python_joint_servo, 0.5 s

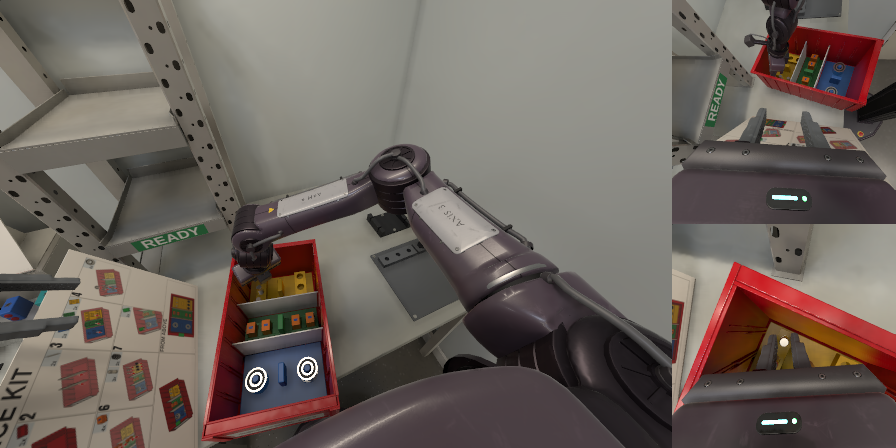R joints 91 11 -112 85 -57 -16 -32, 555 24 62, 37 10 -92, 26 -97 0, 19. L joints 98 88 -71 119 -77 35 -136, 423 260 335, 22 -60 -77, -97 -7 -23, 50. Torso joints 787. Base. Head -24 45. Camera 131 -31 644, 64 -29 -71, -41 -91 0
right.servo_j([1.596, 0.184, -1.947, 1.478, -0.994, -0.287, -0.558])
right.gripper.move(0.019)
left.servo_j([1.706, 1.531, -1.246, 2.080, -1.338, 0.619, -2.378])
left.gripper.move(0.050)
torso.move(0.787)
base.move(0.000, 0.000, 0.000)
head.move(-0.425, 0.786)

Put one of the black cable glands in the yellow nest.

right.servo_j([1.813, 0.247, -1.817, 1.592, -1.201, -0.119, -0.506])
left.servo_j([1.705, 1.531, -1.246, 2.080, -1.337, 0.618, -2.378])
head.move(-0.422, 0.786)
